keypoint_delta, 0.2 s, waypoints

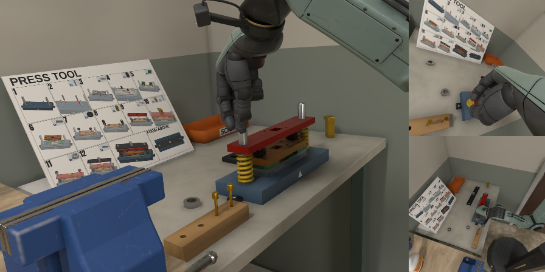R 48 140 639, -1 100 1, -23 -1 97, 8, tips 20 44 147, 30 71 149, 8 71 148, -13 48 78. Base. Camera 306, -2 24 97, 100 8 0

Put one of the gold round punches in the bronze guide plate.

R478540462498500488502500509t499493502i501504501m500504501r500501502 B500500500
